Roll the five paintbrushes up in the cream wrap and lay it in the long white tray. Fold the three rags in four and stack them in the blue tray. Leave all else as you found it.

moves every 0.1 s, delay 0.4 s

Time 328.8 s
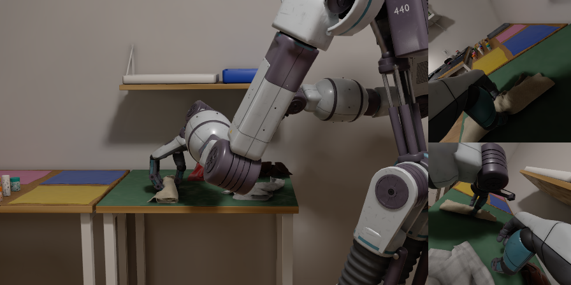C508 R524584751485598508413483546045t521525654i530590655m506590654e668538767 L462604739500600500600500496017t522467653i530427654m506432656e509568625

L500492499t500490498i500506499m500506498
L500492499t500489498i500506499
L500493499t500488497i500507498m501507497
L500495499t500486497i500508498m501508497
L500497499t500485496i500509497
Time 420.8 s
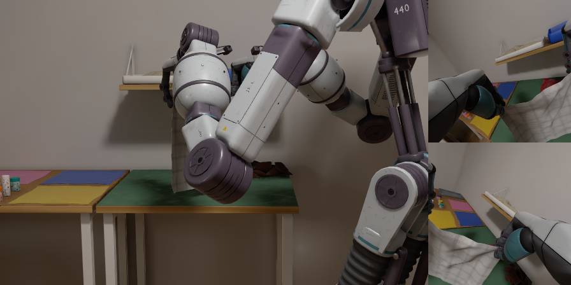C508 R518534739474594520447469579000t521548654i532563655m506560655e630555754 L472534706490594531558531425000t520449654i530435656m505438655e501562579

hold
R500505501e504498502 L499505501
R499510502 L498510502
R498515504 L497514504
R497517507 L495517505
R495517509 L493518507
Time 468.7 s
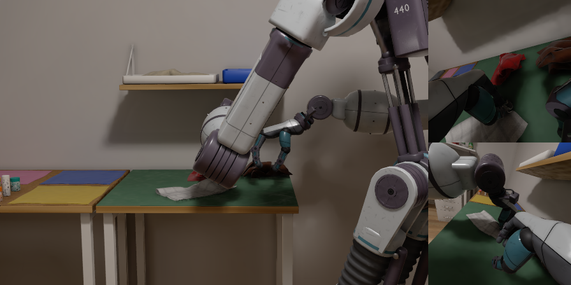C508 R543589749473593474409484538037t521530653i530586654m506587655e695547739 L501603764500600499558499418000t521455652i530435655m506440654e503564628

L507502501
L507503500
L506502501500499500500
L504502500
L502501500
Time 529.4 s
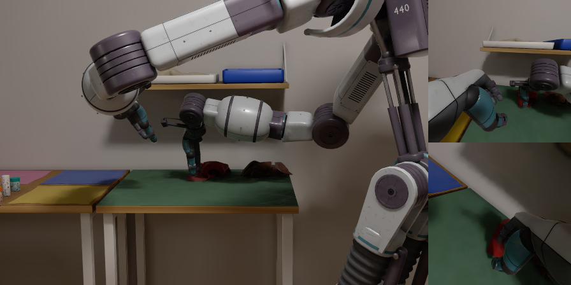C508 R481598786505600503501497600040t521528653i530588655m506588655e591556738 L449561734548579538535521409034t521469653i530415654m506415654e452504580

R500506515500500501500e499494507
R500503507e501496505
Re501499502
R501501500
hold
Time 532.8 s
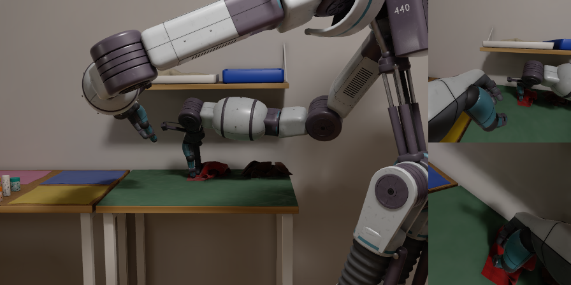C508 R480605802505600500505500600027t521534653i529583655m506580655e588551743 L449561734548579538535521409034t521469653i530415654m506415654e452504580

Rt500504500i500495500m500494500
Rt500505500i500495500m500494500
Rt500505500i500494500m500494500
Rt500505500i500494500m500494500
Rt500505500i500494500m500494500
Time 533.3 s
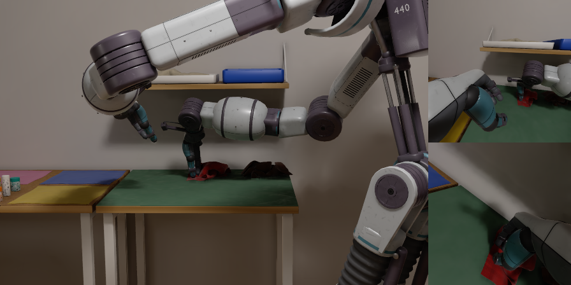C508 R480605802505600500505500600015t522539653i530577655m506572655e588551743 L449561734548579538535521409034t521469653i530415654m506415654e452503580

R501504499t500505500i500494500
Rt500505500i500494500m500498499
Rt500505500i500493499
Rt500506500i500494499
Rt500507500
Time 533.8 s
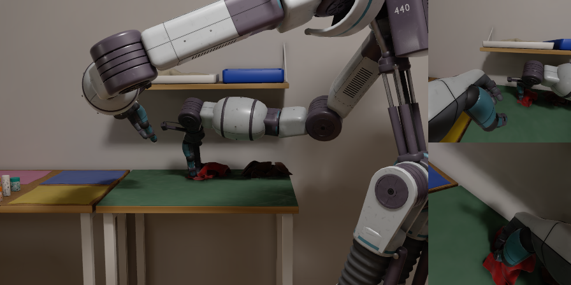C508 R480605802505600500505500600000t522546653i530569655m506563655e588551743 L449561734548579538535521409034t521469653i530415654m506415654e452503580

Rt500506498i500495498m500498499
Rt501513495i499490496m501496498
Rt502520492i499485494m501494497
Rt502521492m501494497
hold
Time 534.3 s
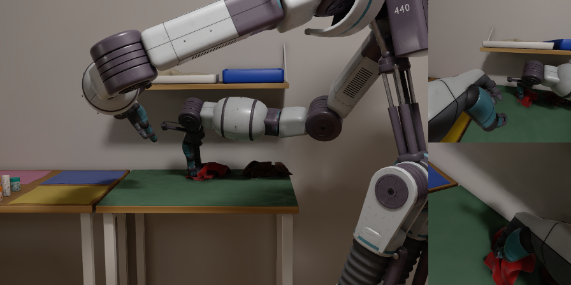C508 R480605802505600500504500600000t521550654i530564655m506561655e588551743 L449561734548579538535522409034t521469653i530415654m506415654e452503580

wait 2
R500504500
hold
R501505500
hold
R500504500
hold
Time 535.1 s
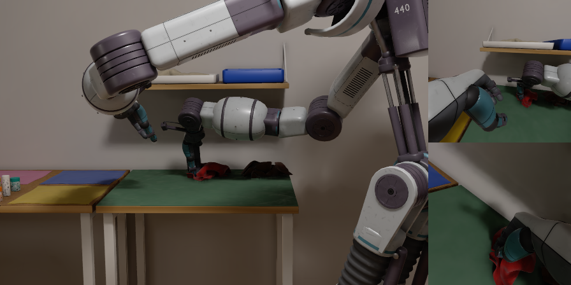C508 R480605802505600500504500600000t520552653i530562655m506559653e588551743 L449561734548579538535522409034t521469653i530415654m506415654e452503580

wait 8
R501499495500500500500 L500500501500501499500
R501494490 L500500501500501498500
R502491483t503519493 L501500501499502497500
R502489476 L502499501499503497500
R503493469 L502500501499503496500
R503495465 L502500500499503496500
R504496464 L502501501499504496500
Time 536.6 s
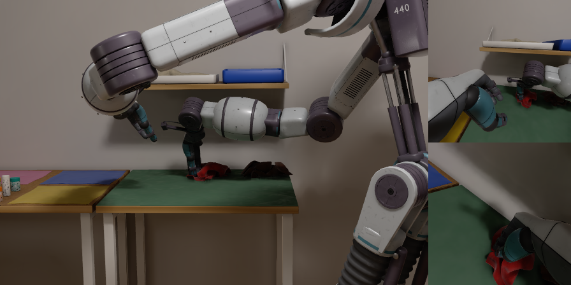C508 R480604800505600500504500600000t520552653i530563655m506559654e588552742 L449561735550578537535521409034t521469653i530415654m506415654e452504581

R504494465500500500500 L502500502499504496500
R505493466500499501500e508509491 L502500502499503496500
R505490467500499503500e511509493 L502500501499503496500
R507488468499499504500t501500500i499499500m500504501 L502500501499504496500
R507486468499499504500t500499500i500502500m499506501 L503499501499504495500
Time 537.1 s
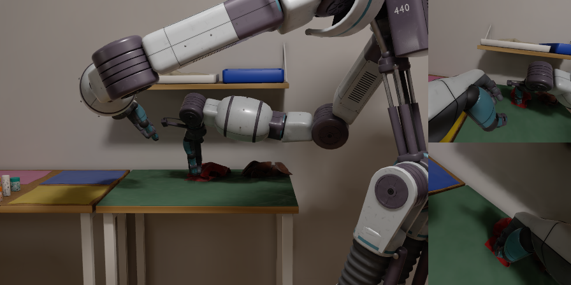C508 R482599783505600500504500600000t520552653i530563655m506559654e592558736 L451561735557575532530517406034t521469653i530415654m506415654e452507584

R507484469499499503500i500502500 L502499501499503496500
R506482470500498503500t500500499 L501500501499503496500
R506481473500498503500 L502500501499504496500
R506481477499499504500 L502501502499504496500
R506479479499499504500t501503499i500503500m500499500e504503497 L502500502499503496500
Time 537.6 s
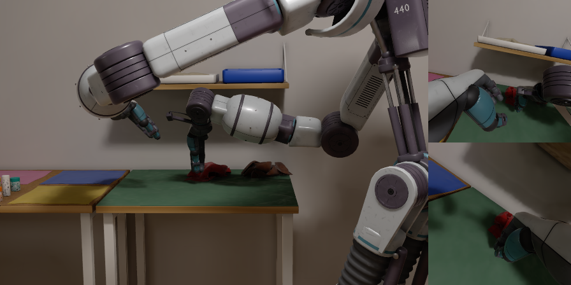C508 R485593765498600500503500600000t520550654i530564655m506562654e597563730 L452560735565571527525513404034t521469653i530415654m506415654e453509588

R506477481500499503500t502504499i500503500 L502500501499503496500
R505474482500499503500 L503500501499503496500
R504472482499498503500i501503500 L502500502499503496500
R504470484499498504500i501503500 L502499502499504496500
R505469486499499504500i501503500e496498501 L502500501499504496500
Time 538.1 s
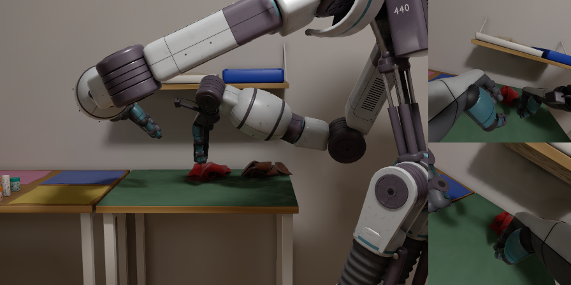C508 R487582751491600500500500600000t519548653i530562654m505565655e601567726 L454560736572566521520509402034t521469653i530415654m506415654e453511592

R505468488500499503500t501503499i500504500m501500500e493498499 L502500501499503496500
R504469490500498503500i500504500e490503481 L502500502499503496500
R502475493i500504500e489507470 L502500501499503497500
R502482495500500501500t501504499i501503500e490506474 L501500500499502498500
R501490498500500501500i501503500e494503486 L500501500
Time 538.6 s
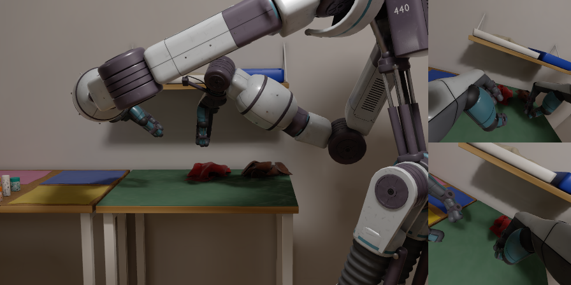C508 R490566741483599500497500600000t519548653i531561654m505564655e601567725 L455559736578561515514506401034t521469653i530415654m506415654e453513597

hold
Ri500504500
Ri500504500
Rt501503499i500504500
Ri501504500
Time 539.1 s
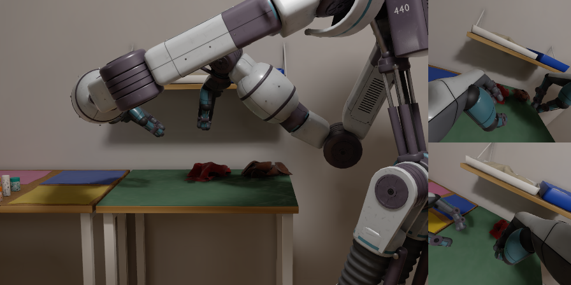C508 R491553738479598499495500600000t519548653i531561654m506564655e596569715 L456559736581557511510504401034t521469653i530415654m506415654e453513601

Ri501504500
Ri501504500
Ri500504500
Ri500504500
Ri500504500
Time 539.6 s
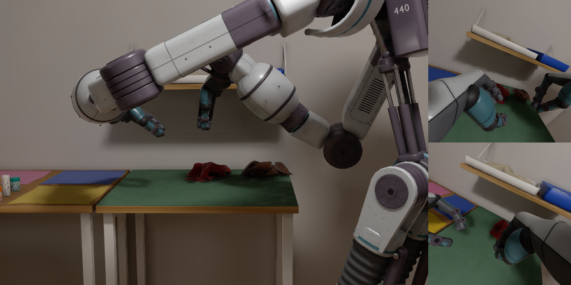C508 R491554738479598499495500600000t519548653i531561654m506564655e596569715 L456559736581557511510504401034t521469653i530415654m506415654e453513601

Ri501504500
Ri501504500
Ri501504500
Ri500504500
Ri500504500
Ri500504500
Ri501504500
Ri501504500
Ri501504500
Ri500504500
Ri500504500
Ri500504500
Ri501504500
Ri501504500
Ri501504500
Ri501504500
Ri500504500
Ri500504500
Ri500504500
Ri501504500
Ri501504500
Ri501504500
Ri500504500
Ri500504500
Ri500504500
Ri501504500
Ri501504500
Ri501504500
Ri501505500
hold
Rt501503499i500503500
Rt501506498i500499499m500498499
R500506501500500499500t500499499i499503500m500503500
R499514504500501498500t500483501i500516502m499519503
R499523508500501497500t500472502i500528502m500524501
R499529512500501497500t500471501i500526500m500527500
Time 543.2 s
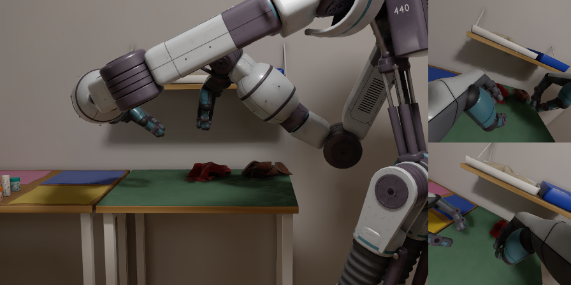C508 R491554738479598499495500600000t520550652i532566655m506564655e596569715 L456559736581557511510504401034t521469653i530415654m506415654e453513601

R498533515501501496500t501482500i499516499m500515498
R497533517501502495500e506500505
R496531518500502496500t501498499e504499506
R496529520500502496500e502499506 L500500500
R496528522500502495500t500501500i500500499
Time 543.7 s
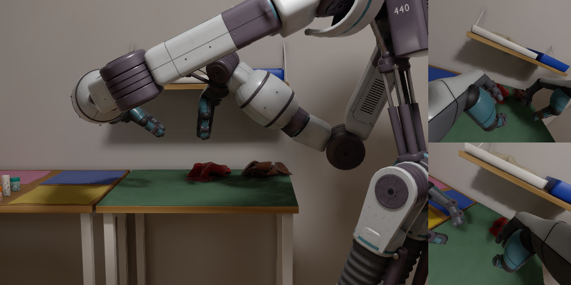C508 R491563741483599499497500600040t520528654i532589656m506587656e598570714 L456559736581557511510504401034t521469653i530415654m506415654e453513601

R495524523500502495500
R493521525501501495500t501501501i499499500
R491522527501501494500i499499500
R489521530500501494500
R488518532500501495500e484487515
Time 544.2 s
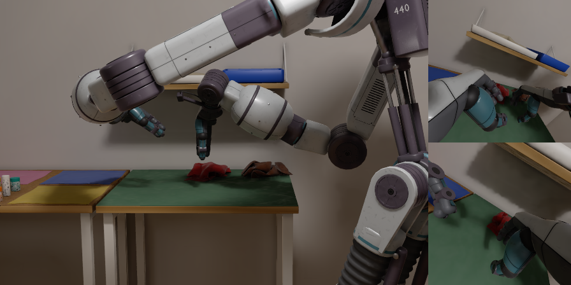C508 R489580752493600500500500600054t521520653i531595655m506594655e600570717 L456559736581557511510504401034t521469653i530415654m506415654e453513601

R489515534500501495500e484486517
R490513535500501495500
R491511534501501496500
R492507535
R494505536
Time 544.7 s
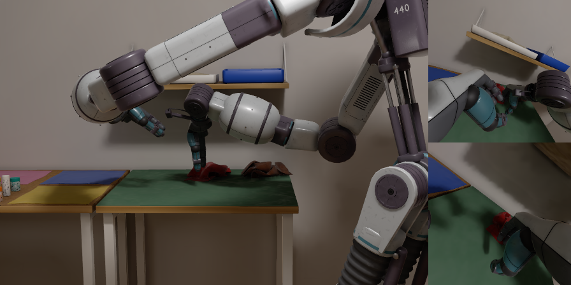C508 R485592767504600499503500600052t521521653i530594655m506594655e593565723 L456559736581557511510504401034t521469653i530415654m506415654e453513601

R496505537500500500500
R497505536
R497507533
R498507527
R498506519
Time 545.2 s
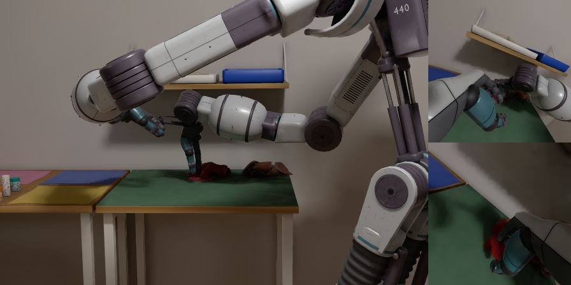C508 R481597787511599500504500600052t521521653i530594655m506594655e585557731 L456559736581557511510504401034t521469653i530415654m506415654e453513601

R499504510
R500502503
hold
hold
R500503500
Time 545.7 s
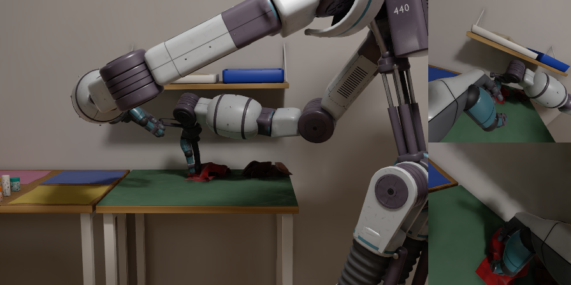C508 R480601803511599499504500600052t521521653i530594655m506594655e581552737 L456559736581557511510504401034t521469653i530415654m506415654e453513601

R500505500500500501500e503500502
R500506500
R500505500
hold
hold
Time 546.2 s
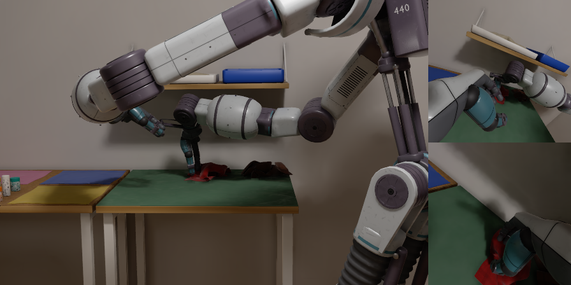C508 R480602804511599500504500600052t521522653i530594655m506594655e582552737 L456559736581557511510504401034t521469653i530415654m506415654e453513601

hold
hold
R500501500
R500502500
R500503500
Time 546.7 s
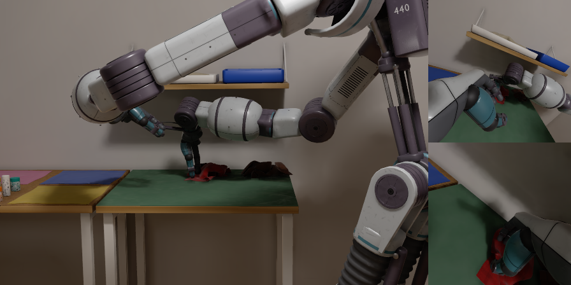C508 R480604804510599500504500600052t521521653i530594655m506594655e582552737 L456559736581557511510504401034t521469653i530415654m506415654e453513601

R500503500
R500504500
hold
R501504499i501501500
hold
hold
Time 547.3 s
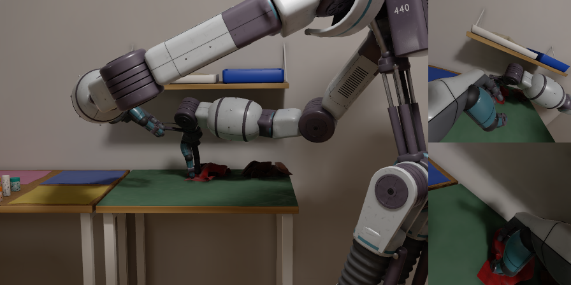C508 R480605804510600500504500600052t521521653i529594654m506594655e582552737 L456559736581557511510504401034t521469653i530415654m506415654e453513601

hold
R500504500t500504500i500497500m500496500
Rt500505500i500496500m500495500
Rm500495500
R500503500t500505500i500496500m500495500
Rt500505500i500496500m500495500
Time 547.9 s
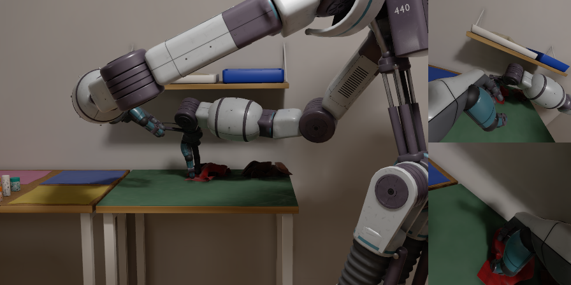C508 R480605804510600500504500600052t522522653i530594654m506594655e582552737 L456559736581557511510504401034t521469653i530415654m506415654e453513601

Rt500505500i500496500m500495500
R501504500t500505500i500495500m500495500
Rt500506500m500495500
R501503500t500506500i500495500m500495500
Rt500506500i500495500m500495500
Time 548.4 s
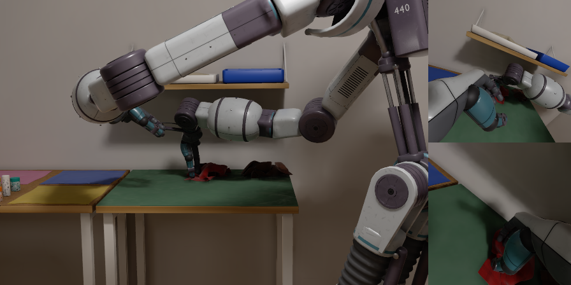C508 R479605804510600500504500600042t521527654i530591654m506586655e582552737 L456559736581557511510504401034t521469653i530415654m506415654e453513601

R501504500t500506499i500495500m500495500
Rt500506500i500495500m500495500
Rt500506500i500494500m500495500
Ri500494500m500495500
Rt500506500i500493500m500495500
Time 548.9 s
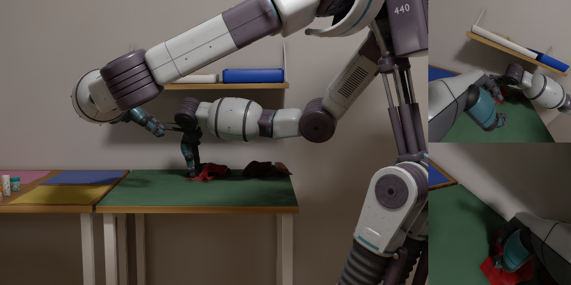C508 R480605804510600500504500600029t521533654i530587655m506578655e582552737 L456559736581557511510504401034t521469653i530415654m506415654e453513601

R500504499t500506500i500492500m500495500
Rt500506500i500491499m500494500
Rt500506500i500490499m500494500
Rt500506500i500491499m500494500
Rt500506499i500492499m500494499
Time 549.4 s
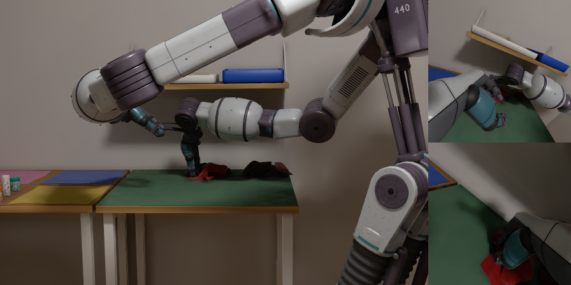C508 R480604804509600501504499600015t521541654i529583656m506571655e582552737 L456559736581557511510504401034t521469653i530415654m506415654e453513601

Rt500506499i500492499
Rt500508499i501493499
Rt500503499i500493499m500497499
Ri500492499m500498499
Rt500508497i500495498m501496498
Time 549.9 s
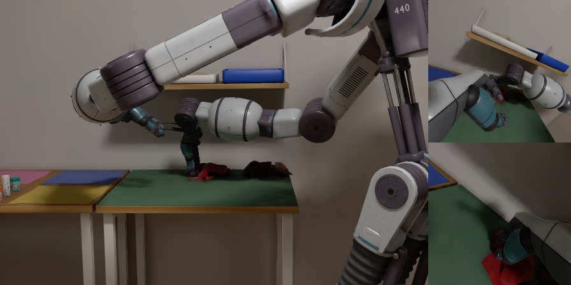C508 R480604804510600500504499600000t521548654i529573655m505564655e582552737 L456559736581557511510504401034t521469653i530415654m506415654e453513601

R501504499t501515496i500492497m501494498
Rt502522493i500488495m501493496
Rt502523492i499487495m501492496
hold
hold
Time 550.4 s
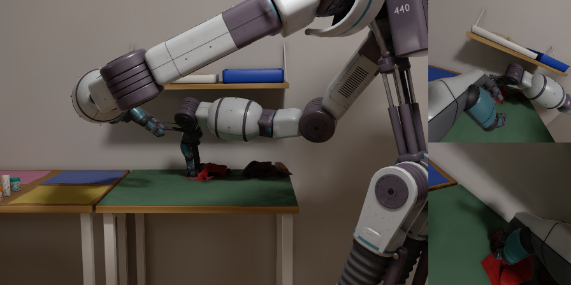C508 R480604804510600500504499600000t521547654i530569655m506563655e582552737 L456559736581557511510504401034t521469653i530415654m506415654e453513601

hold
hold
hold
hold
hold
hold
R501505499
hold
R501504499
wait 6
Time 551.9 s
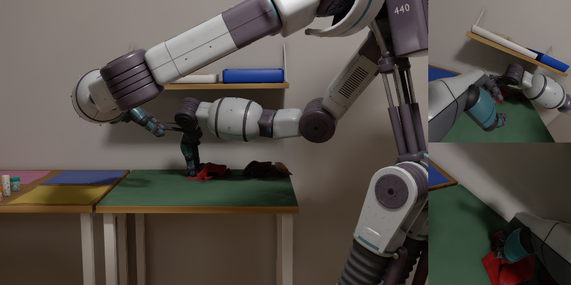C508 R480604804510600500504499600000t522550654i530570655m506564656e582552737 L456559736581557511510504401034t521469653i530415654m506415654e453513601

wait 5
R501502499
R501499497
R501495495
R501492493500500499500
R501492491
R502494489
R502495489
R501496488
R501499489
